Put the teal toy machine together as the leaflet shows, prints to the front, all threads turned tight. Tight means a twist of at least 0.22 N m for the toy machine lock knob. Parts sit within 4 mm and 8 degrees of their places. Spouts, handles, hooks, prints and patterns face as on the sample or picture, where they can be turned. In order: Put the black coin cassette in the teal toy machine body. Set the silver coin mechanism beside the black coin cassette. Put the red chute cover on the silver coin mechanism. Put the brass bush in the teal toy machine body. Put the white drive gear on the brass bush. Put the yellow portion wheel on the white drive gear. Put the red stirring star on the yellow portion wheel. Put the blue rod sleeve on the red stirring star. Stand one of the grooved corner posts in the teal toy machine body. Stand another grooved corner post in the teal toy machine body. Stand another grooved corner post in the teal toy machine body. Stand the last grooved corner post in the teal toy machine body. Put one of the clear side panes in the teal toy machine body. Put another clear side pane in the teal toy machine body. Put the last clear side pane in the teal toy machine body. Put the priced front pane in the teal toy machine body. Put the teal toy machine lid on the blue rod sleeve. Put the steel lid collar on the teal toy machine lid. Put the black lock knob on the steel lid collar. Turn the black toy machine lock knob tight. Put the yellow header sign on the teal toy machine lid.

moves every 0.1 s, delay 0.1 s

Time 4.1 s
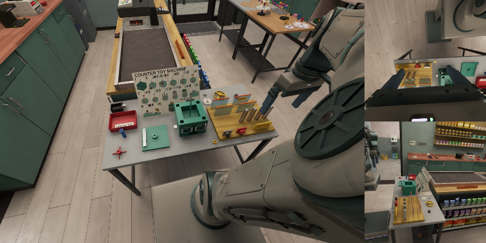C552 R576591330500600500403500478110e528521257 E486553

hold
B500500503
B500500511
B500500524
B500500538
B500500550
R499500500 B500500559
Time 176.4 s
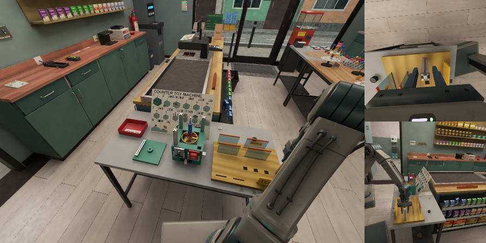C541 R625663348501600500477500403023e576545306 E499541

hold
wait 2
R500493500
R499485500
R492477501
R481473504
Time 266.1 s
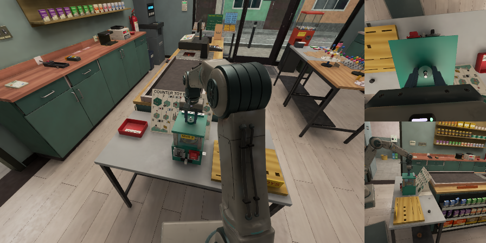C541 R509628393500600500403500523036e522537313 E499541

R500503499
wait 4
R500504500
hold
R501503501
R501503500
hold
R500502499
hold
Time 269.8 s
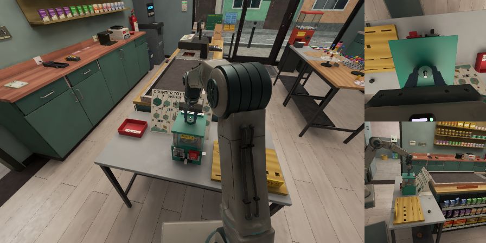C541 R508628393500600501403500523036e522537312 E499541

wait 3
R499502501
R498502502
R498503503
R499503503
R499503504
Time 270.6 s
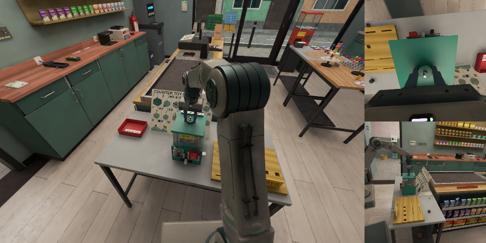C541 R508628394500600500403500523036e521538313 E499541

R499502506
R499502507
R500502507
R501502504501500500500
R501502502500500500500
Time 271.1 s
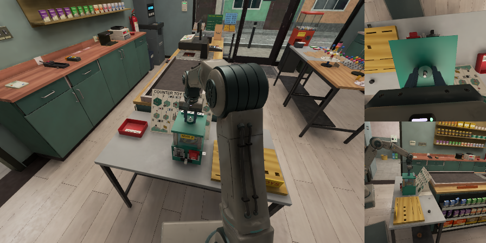C541 R508628394500600499403500523036e521538315 E499541

hold
R500501500499500501500
R500500499
R500499498
hold
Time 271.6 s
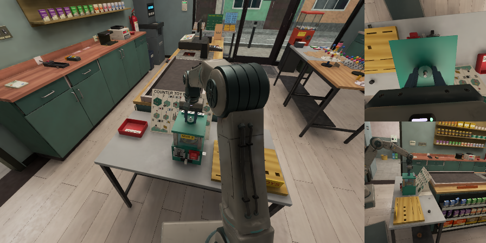C541 R509628393499600498403500523036e522538313 E499541

R500500499
R500502500
hold
R501503499
R504503497500501500500
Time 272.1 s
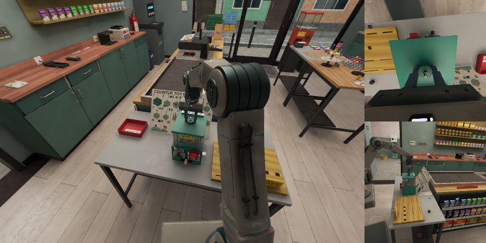C541 R508628393499600498403500523036e522538313 E499541

hold
R505502496
R505503494
R504503495
R502503497499500500500
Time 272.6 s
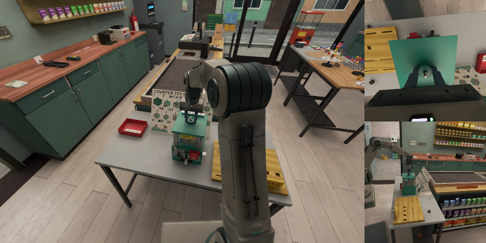C541 R509628392499600499403499524036e523537312 E499541

R501503498
R501502499499500501500
R500501500
R500500501
R499499502
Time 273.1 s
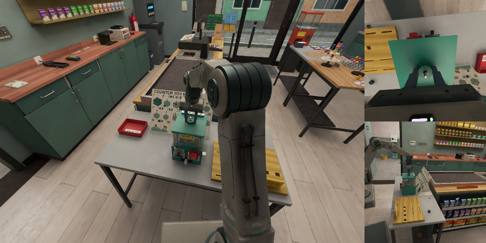C541 R509628393499600499403499524036e522537313 E499541

R499501502
R498502501
hold
R499502500
R499502499
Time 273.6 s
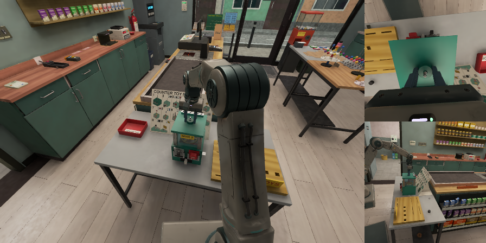C541 R508628393499600498403499524036e522538314 E499541

R498503499
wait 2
R497502499
R496502499
R496503500
R495502500
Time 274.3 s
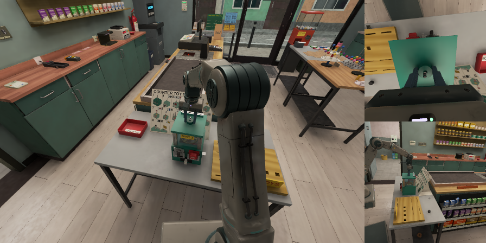C541 R508628393499600498403499524036e521538313 E499541

R493503500
R492502500
R491502501
hold
R493501502
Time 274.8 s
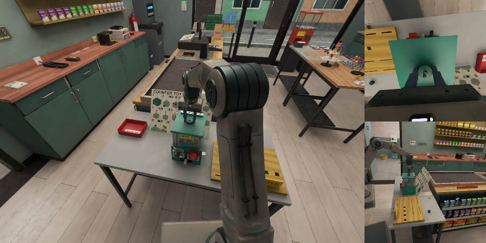C541 R507628393499600498403500524036e521538314 E499541

R495499501
R497499501
R499500500
R500501500
R500502500500501501500
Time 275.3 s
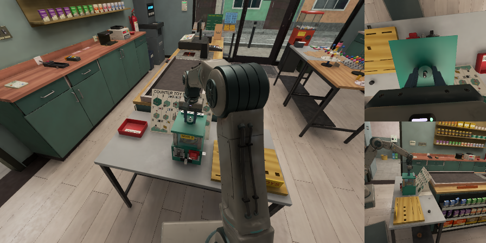C541 R508628393499600498403500524036e521538313 E499541

R500502500
R500503500
R501503500
R502502500500500501500
R501502500500499501500
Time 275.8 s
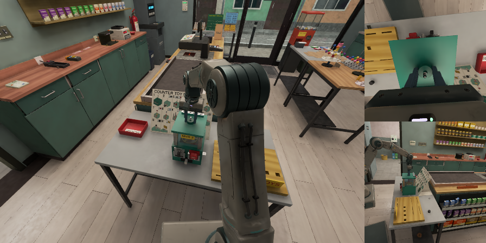C541 R508628393499600498403500524036e522538314 E499541

hold
R499503501
R499503502
R498502503
hold
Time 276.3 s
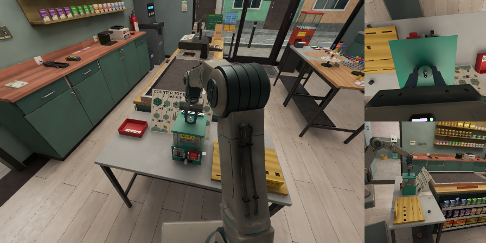C541 R508628393499600498403499523036e522538314 E499541

R500503503
R501503504
R500502505
R501503506501500500500
R502502506
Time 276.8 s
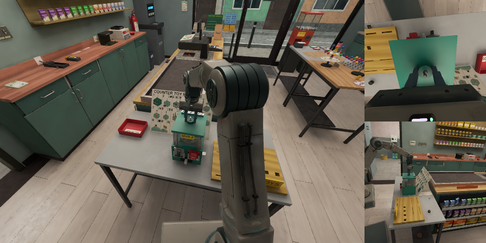C541 R508628394499600497403499523036e522538315 E499541

R502501505
R502500503
R502499501
R501500499
R501501498
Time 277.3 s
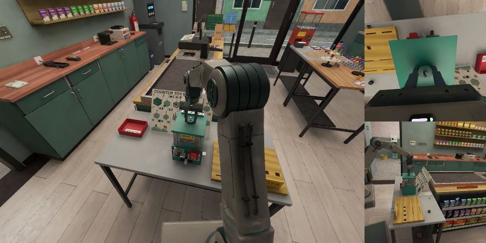C541 R509628393499600498403499523036e522538314 E499541

R500501498
R500502499
R500502499
hold
R500503499
hold
R501503500
R502503499
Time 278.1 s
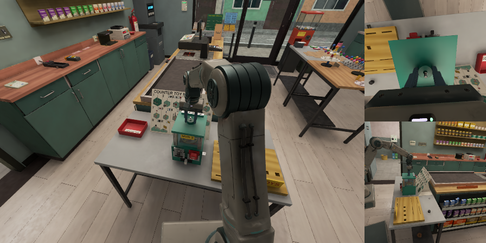C541 R508628393499600499403499524036e522538313 E499541

R503503499
R503503498
R504502497
R505503497
R506503496
R506503495
R506502495
R504500496499501500500
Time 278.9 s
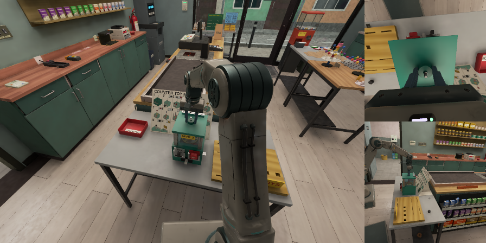C541 R509628393499600500403499523036e523537312 E499541

R503499498499502500500
R501500500
R500501501
R500502501499501500500
R500503501
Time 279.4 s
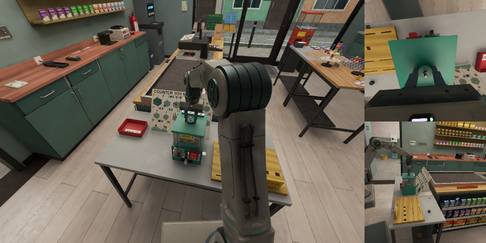C541 R509628393499600499403499525036e522537313 E499541

hold
R499503500500500500500
R499503500500499500500
R499503500500498500500
R499502500500498500500
R499502499
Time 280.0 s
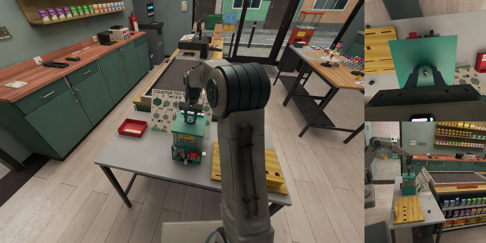C541 R508628393499600499403499524036e522538313 E499541

hold
R499503498
R499503498
hold
R498503497
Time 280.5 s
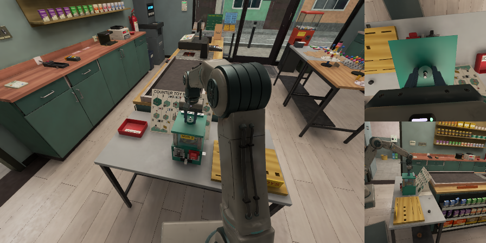C541 R508628393499600499403499523036e522537313 E499541

hold
hold
R497503496
R495503495
hold
R493503495
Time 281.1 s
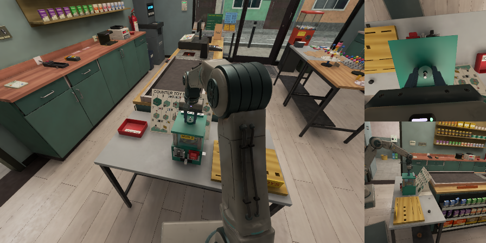C541 R508628392499600500403499523036e522537312 E499541

R494503497
R495503498
R496503499
R498503500
R499503501499501501500
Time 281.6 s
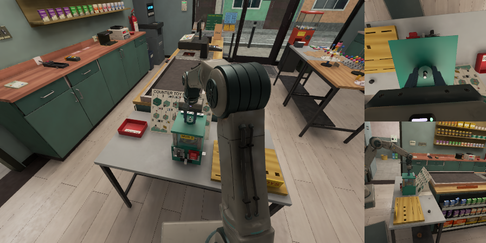C541 R508628393500600500403500523036e521537313 E499541

R500503501
R501503501499501501500
R501503501
R501503501
R500503500
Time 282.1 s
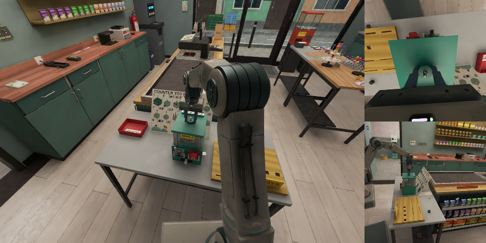C541 R509628393499600499403500524036e522538313 E499541

R499503501
hold
R499502502
R498502503
R499503504
R500503505
hold
